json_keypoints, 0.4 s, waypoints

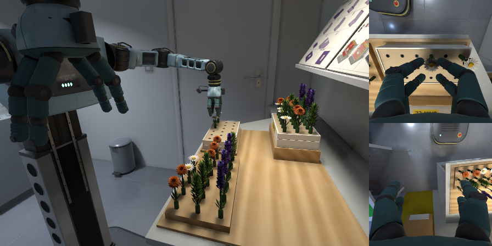R 439 -250 346, 0 0 -100, 0 100 0, 112, tips 19 -66 131, 19 66 131, -19 66 131, -19 -66 131. L 422 482 149, 0 0 -100, -9 100 0, 23, tips 19 20 130, 19 -20 131, -19 -18 130, -19 19 131. Base. Camera 685 -423 413, -41 85 -32, 91 42 -6
{"right": {"points": [438.9, -249.9, 466.4, 438.6, -316.0, 346.5, 438.7, -184.3, 346.3], "thumb": [18.6, -65.9, 131.1], "index": [18.6, 65.7, 131.2], "middle": [-18.6, 65.7, 131.2], "ring": [-18.6, -65.7, 131.2]}, "left": {"points": [421.5, 482.3, 268.5, 420.1, 503.8, 148.5, 424.0, 460.8, 148.5], "thumb": [19.2, 19.8, 130.3], "index": [18.6, -19.6, 130.9], "middle": [-18.6, -18.0, 130.4], "ring": [-18.6, 19.2, 130.7]}, "base": [0.0, 0.0, 0.000]}

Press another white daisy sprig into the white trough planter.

{"right": {"points": [438.3, -250.5, 466.5, 438.1, -316.4, 346.5, 438.2, -184.7, 346.5], "thumb": [18.6, -65.8, 131.2]}, "left": {"points": [427.7, 405.0, 301.7, 425.9, 428.5, 181.8, 430.1, 381.8, 181.7], "thumb": [18.2, 21.9, 130.3], "index": [18.6, -21.6, 130.9], "middle": [-18.6, -21.0, 130.4], "ring": [-18.6, 21.2, 130.7]}, "base": [0.0, -0.1, 0.000]}
